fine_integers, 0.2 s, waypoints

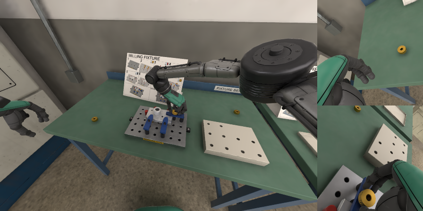R 525 -102 89, 0 0 -100, -25 -97 0, 28, tips 13 25 124, 25 67 125, 6 69 125, -10 43 56, -22 41 51. L 378 421 170, 0 0 -100, -98 -18 0, 50, tips 15 -15 125, 23 -79 126, 6 -79 125, -10 -40 66, -21 -39 60. Base. Head -2 35. Camera 130 -2 472, 75 -2 -66, -3 -100 0
52504,-10156,8943,-31169,3922,66,2786,1309,2486,12395,2469,6667,12548,629,6877,12548,-995,4301,5616,-2177,4137,5078,37754,42070,17045,24089,-20155,96,4964,1522,-1453,12455,2332,-7923,12554,642,-7911,12536,-995,-4013,6582,-2144,-3891,5996,0,0,0,-282,6187

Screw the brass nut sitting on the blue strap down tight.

52372,-10290,8912,-31356,-2313,83,3260,1266,2076,12397,2418,7109,12548,629,7229,12547,-1000,4263,5711,-2157,4087,5175,37751,42071,17059,24093,-20159,94,4957,1525,-1441,12455,2331,-7940,12555,635,-7991,12584,-999,-4024,6593,-2118,-3889,6000,6,2,1,-277,6187
